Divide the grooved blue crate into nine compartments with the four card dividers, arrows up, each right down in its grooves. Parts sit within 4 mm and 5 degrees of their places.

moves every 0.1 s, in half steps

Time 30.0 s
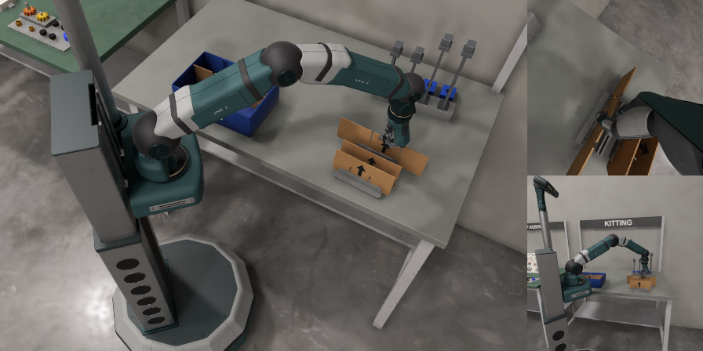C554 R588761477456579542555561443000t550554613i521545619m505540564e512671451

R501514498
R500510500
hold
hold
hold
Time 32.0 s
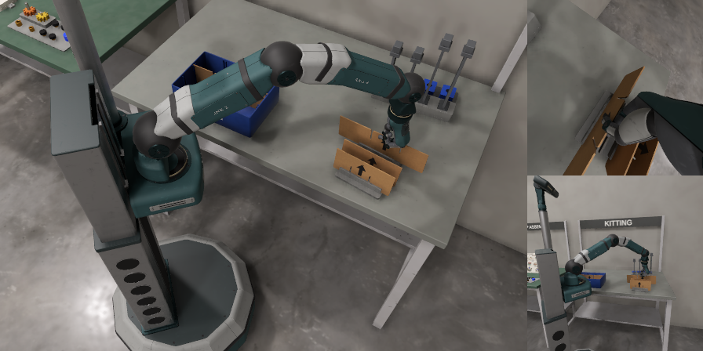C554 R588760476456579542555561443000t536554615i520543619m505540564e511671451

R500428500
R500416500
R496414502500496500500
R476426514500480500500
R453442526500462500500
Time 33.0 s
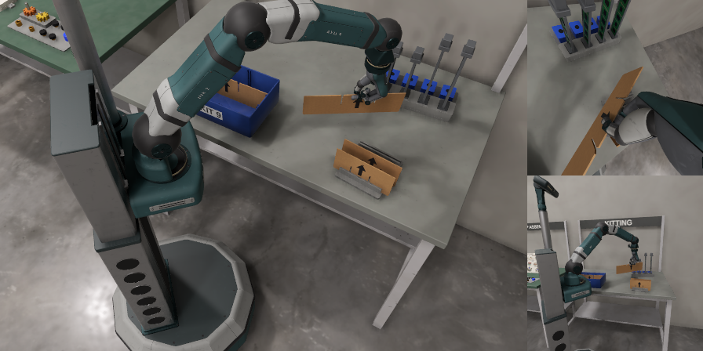C554 R563732489440580506579560492000t536554615i520543619m505540564e493649454

R418488547500434500500
R418492547500434500500
R416494546500434500500
R416496546500434500500
R414496545500434500500
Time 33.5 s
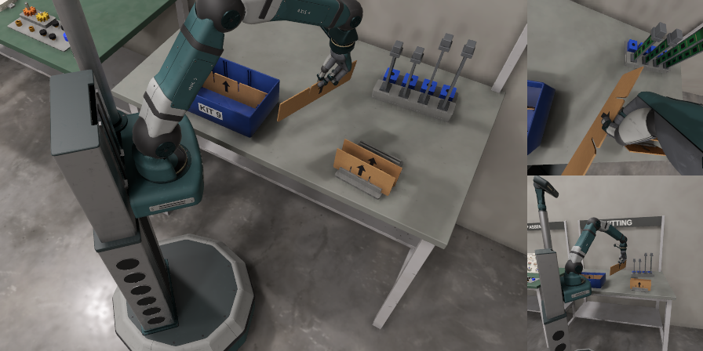C554 R543730499447580473572560536000t536554615i520543619m505540564e479641458

R414498545500434500500
R414498545499434502500
R413500547499434502500
R411502546500434500500
R411502543500436500500
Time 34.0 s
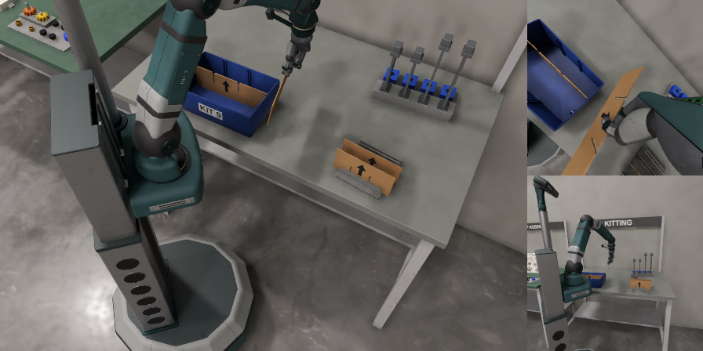C554 R518730512476580445532560573000t536554615i520543619m505540564e467636461

R411502543500436500500
R412506542500434500500
R412508542500434500500
R412508542500436500500
R410510541499436502500
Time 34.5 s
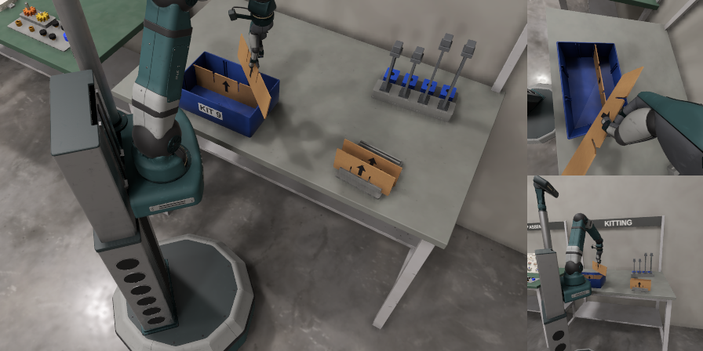C554 R496732523513580442484560579000t536554615i520543619m505540564e457634463

R413512540499434502500
R413516540500434500500
R415520536500438500500
R422524531500444500500
R444526525500458500500
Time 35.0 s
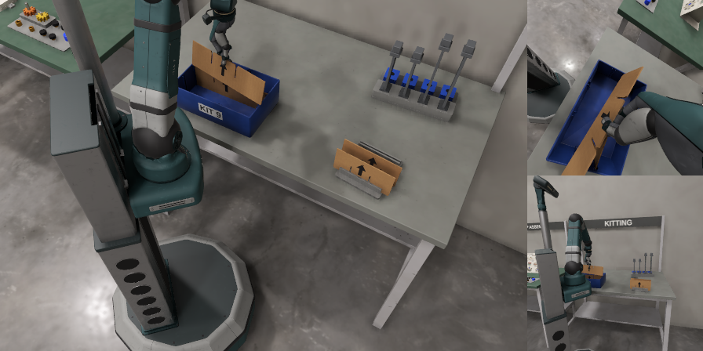C554 R475737533542580457444560557000t536554615i520543619m505540564e449634467

R466526515500474500500
R487516506500488500500
R496506502
R500500500
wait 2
R497500501496498502500
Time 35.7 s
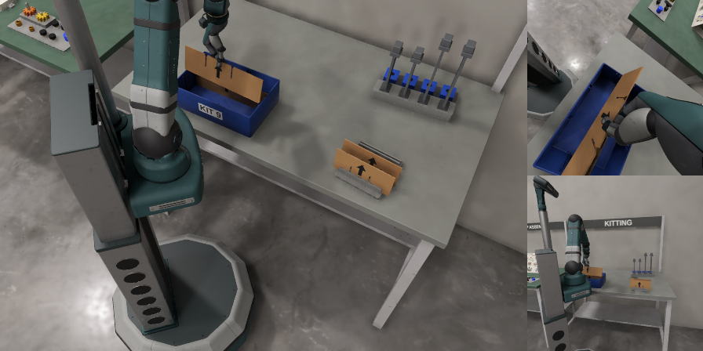C554 R472740534546580461440560552000t536554615i520543619m505540564e448635469

R495502501492496502500
R495510501492496502500
R496514500492498502500
R497514501
R500514500
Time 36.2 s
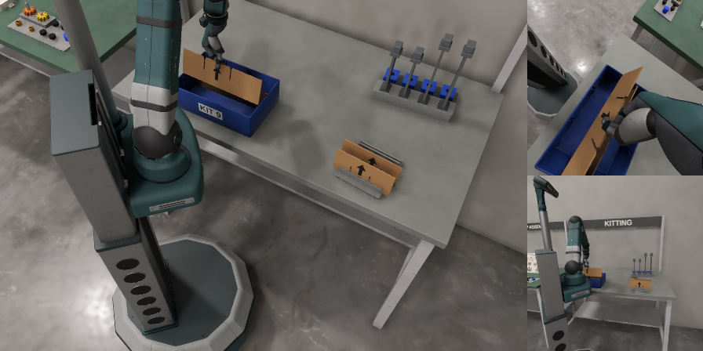C554 R471742534545578457437562547000t536554615i520543619m505540564e449637474

R500514500
R500514500
R499514497500498500500
R499512495
R495512493
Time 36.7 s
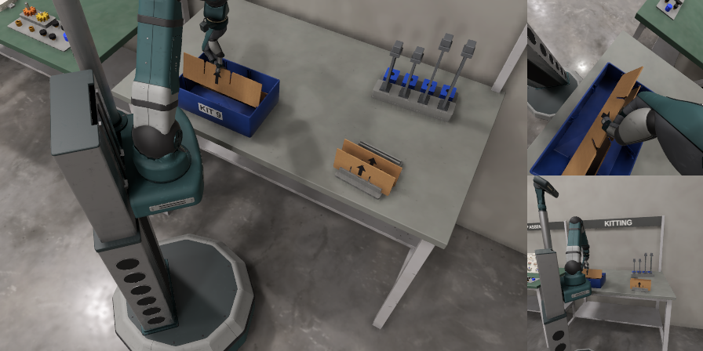C554 R471746534545578457437562546000t536554615i520543619m505540564e449638475

R493512489500498500500
R492514486
R490514485500498500500
R492518486500496500500
R495522488
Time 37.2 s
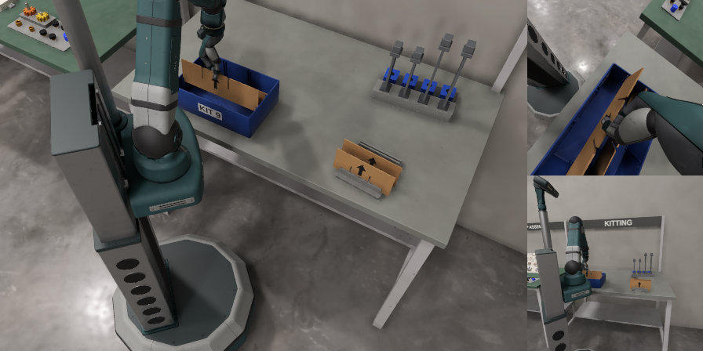C554 R468750531547578459436562545000t536553616i520543619m505540564e448637475

R496532491
R497538494
R499542497
R501542498
R503540502
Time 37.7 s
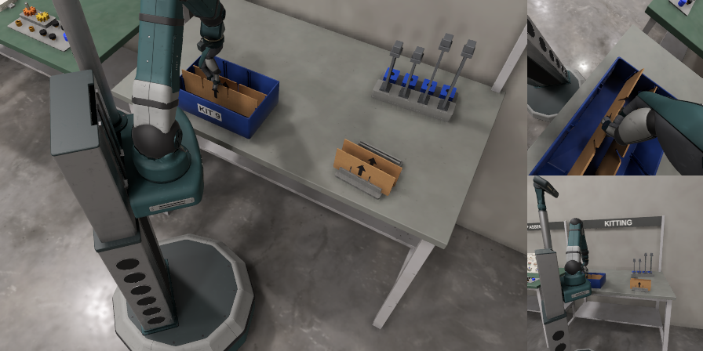C554 R468760530547578459436562545000t536553615i520542619m505540564e449640480

R504534505
R504524505
R502516504
hold
R502502501
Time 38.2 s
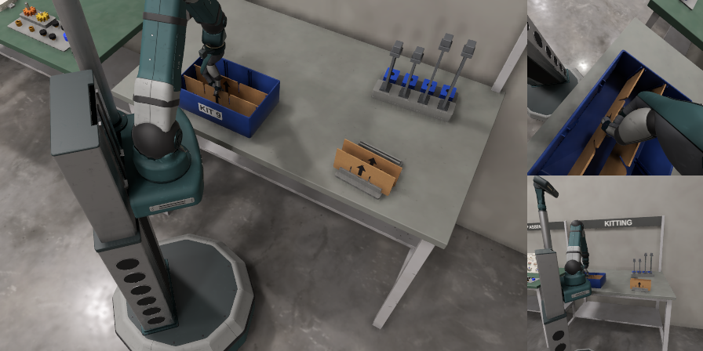C554 R468766531547578459436562545000t536553616i520542619m505540564e450643483

hold
hold
Rt507487505i500501500
Rt507481506i500501500
Rt508478506i500500501
Rt508490502
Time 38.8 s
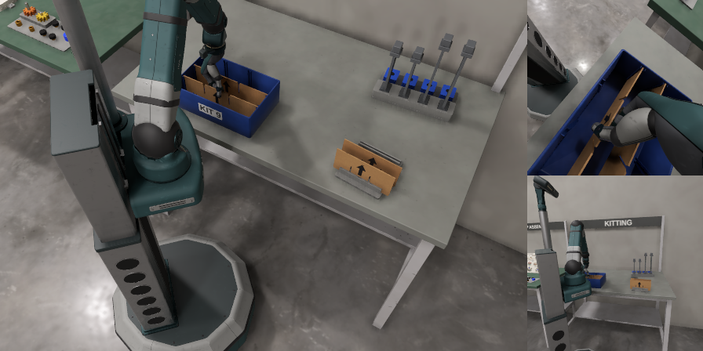C554 R468766531547578459436562545000t544534622i520543620m505540564e450643484

Rt504505499i500501500
Rt502511497i500502500
Rt503511496
hold
Rt501503499
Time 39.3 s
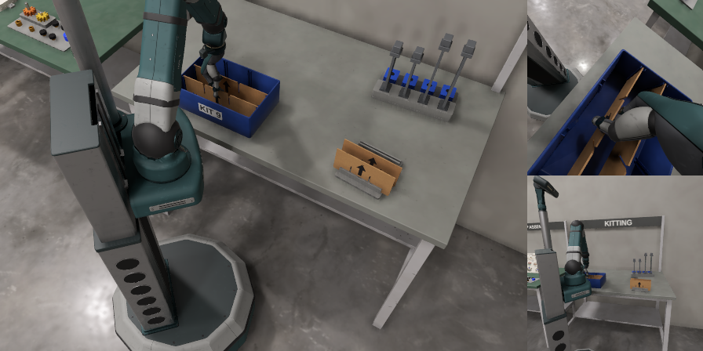C554 R468766531547578459436562545000t549545618i520544620m505540564e450643484

hold
Ri500501500
hold
R500498500
R503490502
R505478503
R503466502
R508458498500502500500
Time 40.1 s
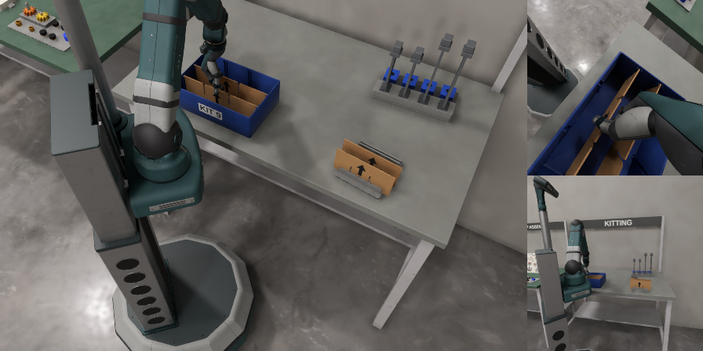C554 R469763531547578459436562545000t549545618i520545620m505540564e450641481

R531460483
R556466467502502501500
R576476456502504501500
R586482450502504501500
R590484448502504501500
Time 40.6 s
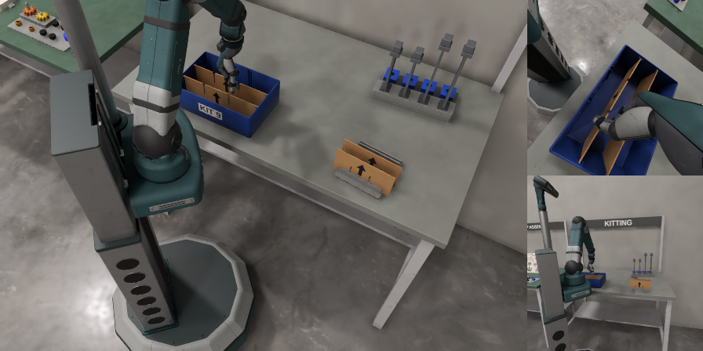C554 R485754522545579458437561547000t549545618i520545620m505540564e455637472

R590488448
R590490448503502499500
R590492448503504499500
R591494446503504499500
R593496447
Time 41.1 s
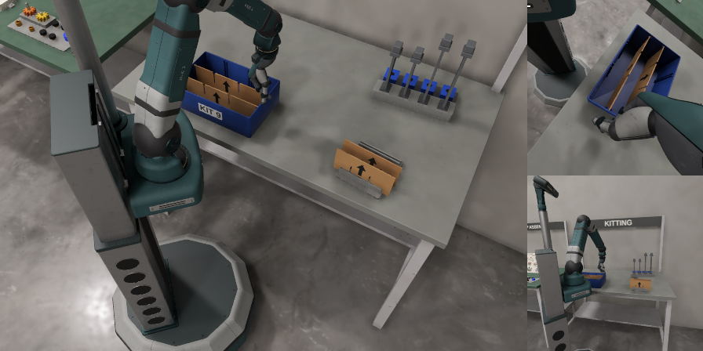C554 R510751508544580459438560551000t549545618i520545620m505540564e463636465

R592496449502504501500
R592498449503504499500
R592498449503504499500
R593498447501504498500
R594500448
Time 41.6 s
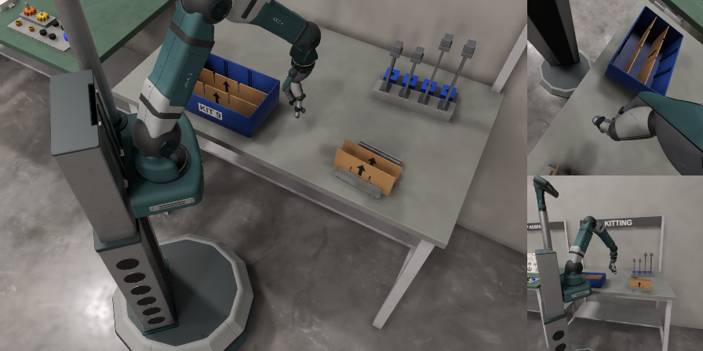C554 R532750495543580458440560553000t549545618i520545620m505540564e474639461

R594502448501502498500
R592502449502504497500
R593502447502504497500
R593504447
R594506448501502498500
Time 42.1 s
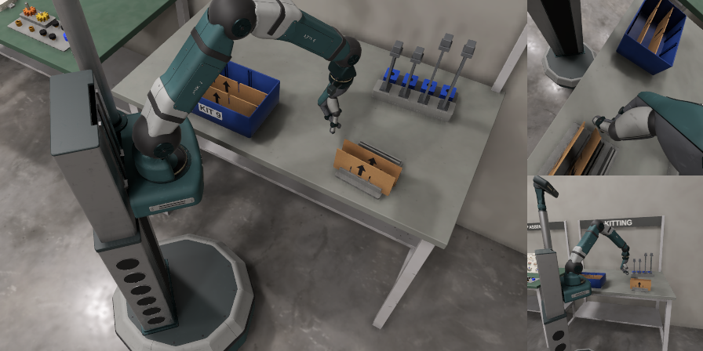C554 R559751479543580458443560556000t549545618i520545620m505540564e487645457

R593506450501504498500
R593508447502504497500
R589512449502504497500
R582514453
R561516466501502498500
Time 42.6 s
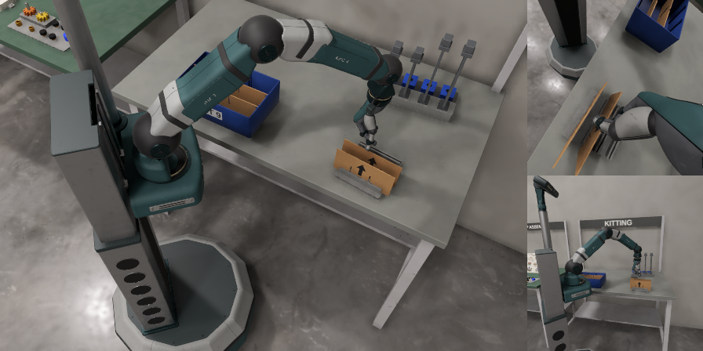C554 R581753466542580457445560558000t549545618i520545620m505540564e502657452

R539518481
R517510491
hold
R500500500
hold
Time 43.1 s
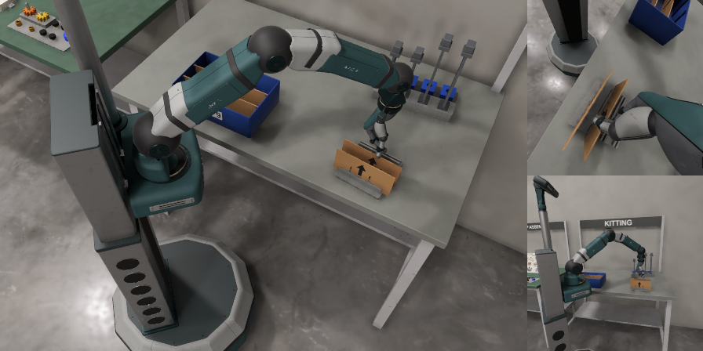C554 R588755462542579456446561558000t549545618i520545620m505540564e505661451

Rt498509496
Rt502510495
Rt502508496
hold
Rt501501499
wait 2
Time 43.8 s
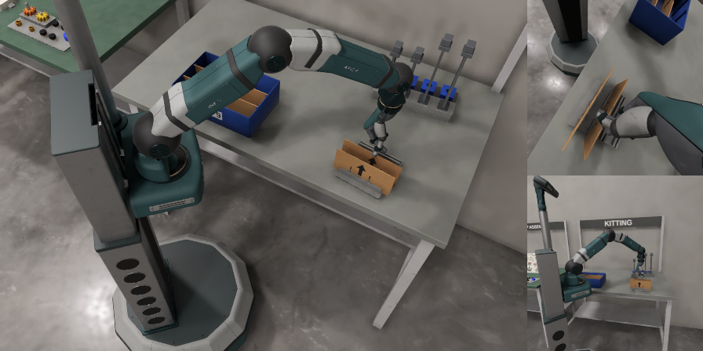C554 R588756462542579456446561558000t551555613i520545620m505540564e505661451

Rt499500500
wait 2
R501510503
R502522504501498498500
R502528504
R500526500
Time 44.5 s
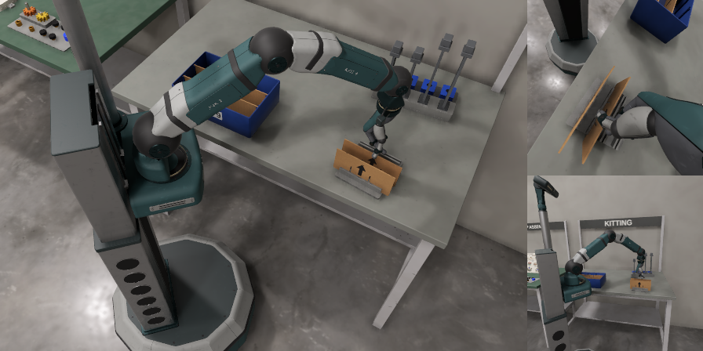C554 R589759463543579457446561558000t550555613i520545620m505540564e506663452

R499520497
R498516496
R498512496
R498508499
R498504499
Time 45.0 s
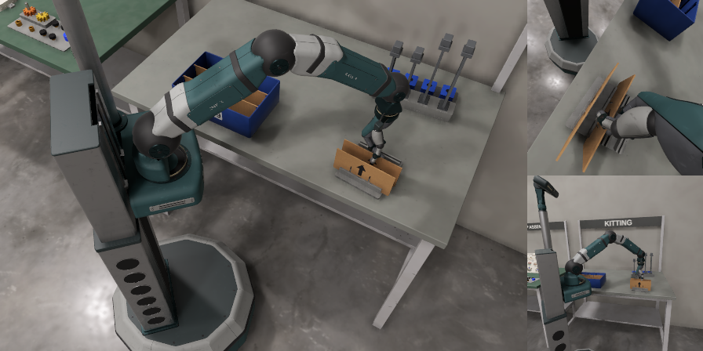C554 R588763462543579457446561558000t550555613i520545620m505540564e507664452

hold
hold
R500500500
hold
hold
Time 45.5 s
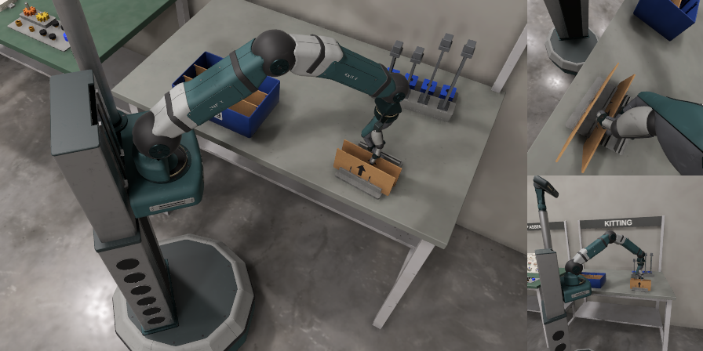C554 R588764462543579457446561558000t550555613i520545620m505540564e507664452

hold
hold
hold
Rt487505501
hold
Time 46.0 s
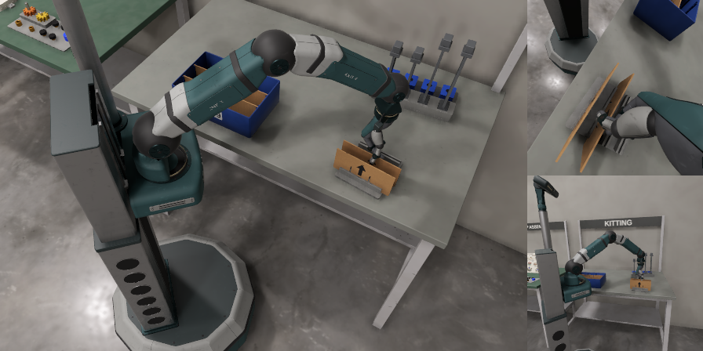C554 R588764462543579457446561558000t547555614i520545620m505540564e507664452

Rt487504500
Rt487502501
Rt486499502i501499500
Rt486497502i501499499
Rt485494503i501498499
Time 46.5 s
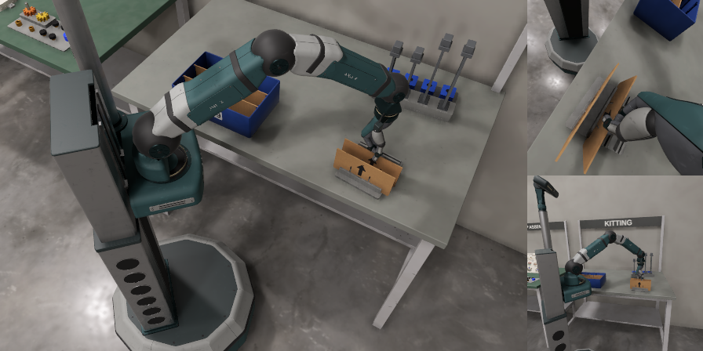C554 R588764462544579457446561558000t537557615i521546620m505540564e507664452

Rt485494503
Rt487495503
Rt489498502
hold
hold
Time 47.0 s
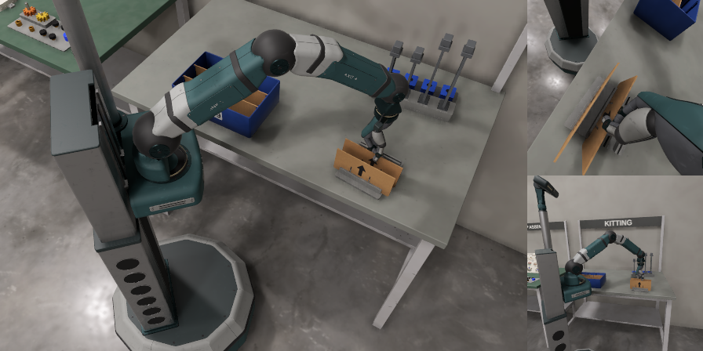C554 R588764462544579457446561558000t537555615i521544619m505540564e507664452

hold
R500488500
R500472500
R498450499
R498432499
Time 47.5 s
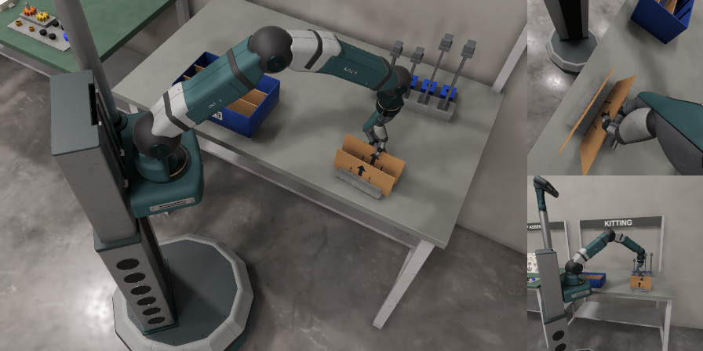C554 R588756462544579457446561558000t537555615i521544619m505540564e505662451

R500420500
R499414502500502500500
R479424513499510502500
R455438527501520503500
R432454542501528503500
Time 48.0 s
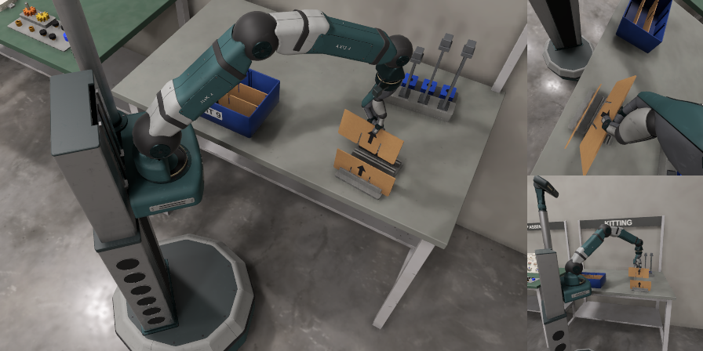C554 R583738465540579454450561562000t537555615i521544619m505540564e498653451

R421466549501534503500
R415476552501536503500
R412482553501536503500
R409488554498536503500
R411490555498538503500
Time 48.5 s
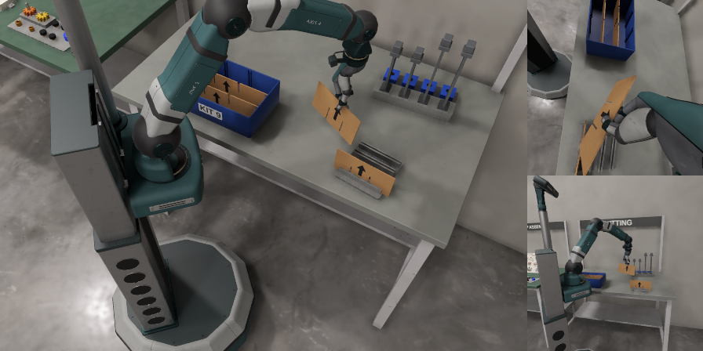C554 R557731480520580443474560576000t537555615i521544619m505540564e483642455

R412492553499538502500
R412494553499538502500
R410498552499538502500
R412500553500536500500
R412500553500536500500
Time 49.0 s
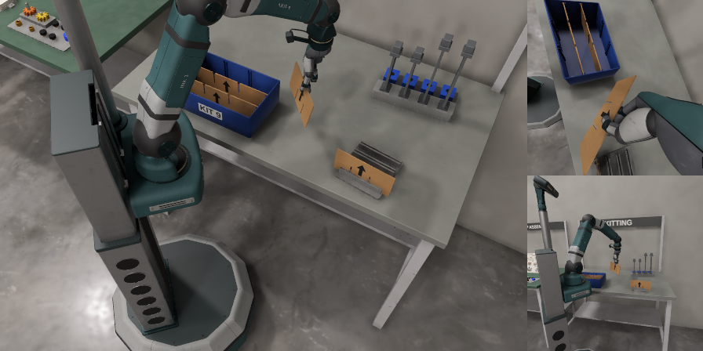C554 R532730495499580440501560580000t537555615i521544619m505540564e470636456

R411502551500538500500
R410504552500538500500
R412504553500538500500
R413506551500538500500
R413510551500536500500
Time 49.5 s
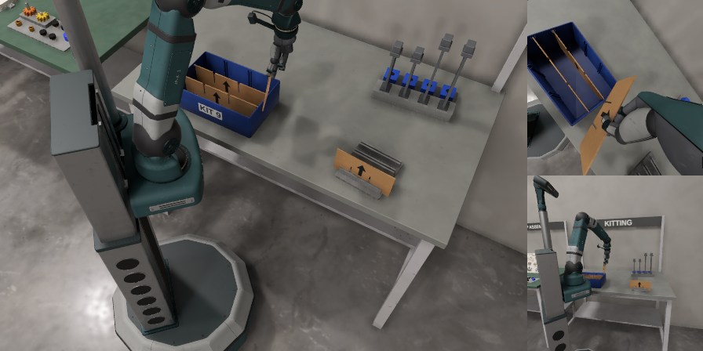C554 R507731509478580444529560575000t537555615i521544619m505540564e460633457

R411514551500536500500
R412516549500536500500
R418520547500536500500
R424524544500532500500
R445528531500524500500
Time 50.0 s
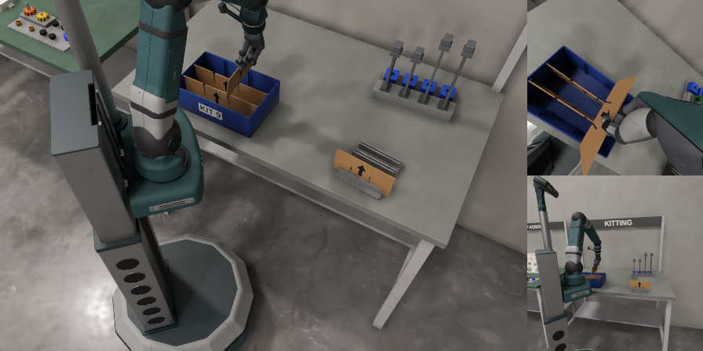C554 R485736522462580453550561562000t537555615i521544619m505540564e454632460

R468526516500514500500
R487514506
hold
R500502500
hold
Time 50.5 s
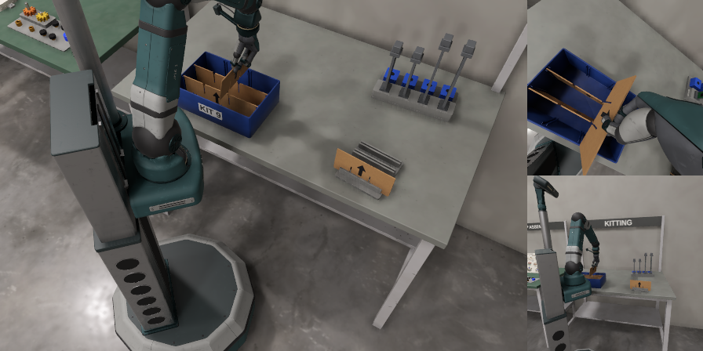C554 R482739524460580454552560560000t537555615i521544619m505540564e454633462

hold
hold
R498508499
R498518499
R498520499
R500516500
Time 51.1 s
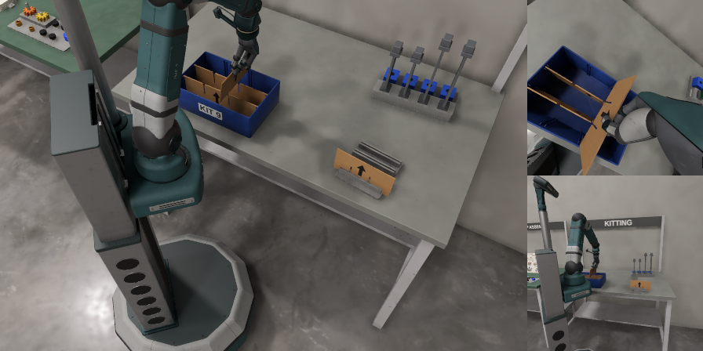C554 R482742524460580454552561560000t537555615i521544619m505540564e454633464

R500512500
R500512500
R497514501
R497514501
R494514503
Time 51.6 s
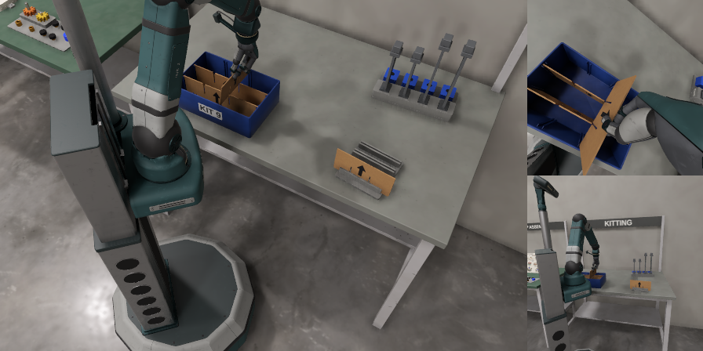C554 R481746524460580454552561560000t537555615i521544619m505540564e455634465

R493512505500498500500
R490512506
R490514506500498500500
R490520506500498500500
R492524507500498500500
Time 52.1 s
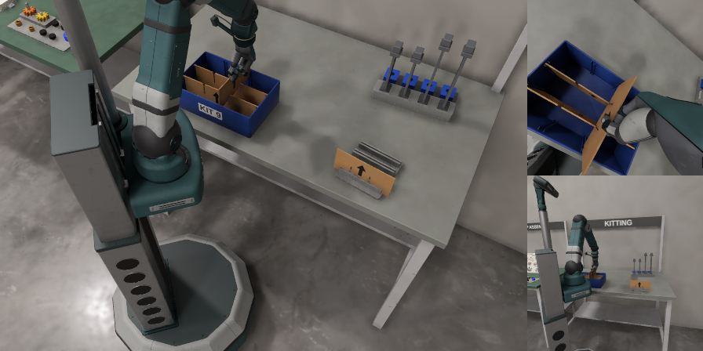C554 R479750525461579453551561561000t537554615i521543619m505540564e456635468

R493532505
R495538501
R497542501
R500542500
R503538499
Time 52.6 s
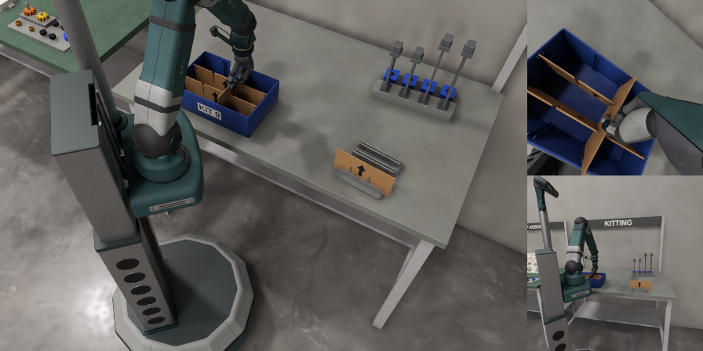C554 R478760526461579453551561561000t537554615i521543619m505540564e458639474

R504534498
R504522498
R502512497
R504506498
hold
